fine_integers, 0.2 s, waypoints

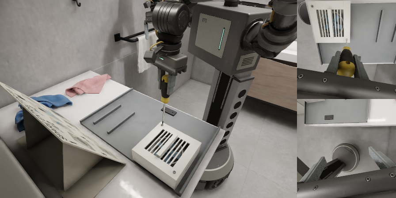R 354 -152 273, 14 41 -90, 71 -68 -20, 110. L 523 268 233, 0 0 -100, 26 -97 0, 31. Base. Camera 758 675 527, -32 -74 -59, -92 39 0
35370,-15187,27344,-25702,-10294,-4088,11000,52308,26819,23349,31136,4072,-17,3140,0,0,0

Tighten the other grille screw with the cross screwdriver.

35356,-15162,27331,-25702,-10296,-4090,11000,52392,26704,23336,28889,12300,-6,2183,-1,0,-1
